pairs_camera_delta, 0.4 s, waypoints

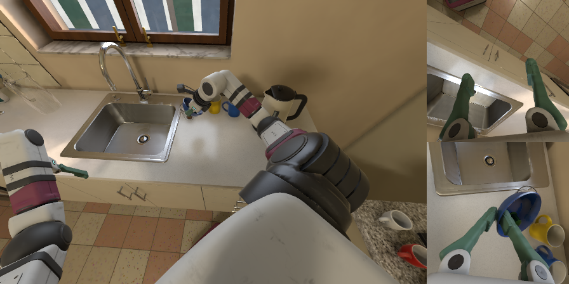R -106 -136 653, -50 23 83, 43 -77 48, 5. L -497 144 492, 0 59 81, -75 53 -39, 100. Camera 622, 0 -59 -81

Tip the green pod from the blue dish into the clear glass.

R: position x=-48 y=-43 z=+17 rotation rx=-6.2 ry=+3.7 rz=+15.2 grip=-5 | L: position x=+0 y=+0 z=+0 rotation rx=+0.0 ry=+0.1 rz=+0.0
